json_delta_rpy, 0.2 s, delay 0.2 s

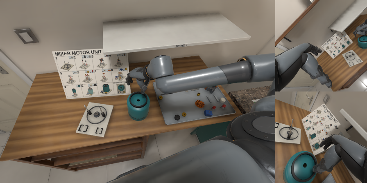R 490 -150 1100, 3 2 -100, 89 45 3, 72, tips 16 2 124, 28 91 125, 6 91 124, -13 40 67. L 390 328 1487, 0 1 -100, -94 35 0, 96, tips 17 13 122, 29 -106 123, 6 -107 125, -18 -107 121. Base. Head -20 54. Camera 119 -25 1589, 56 -20 -80, -34 -94 0

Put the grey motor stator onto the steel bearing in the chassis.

{"right": {"position": {"x": -2.0, "y": -31.5, "z": -6.0}, "rotation": {"roll": 0.4, "pitch": 0.4, "yaw": -8.1}}}
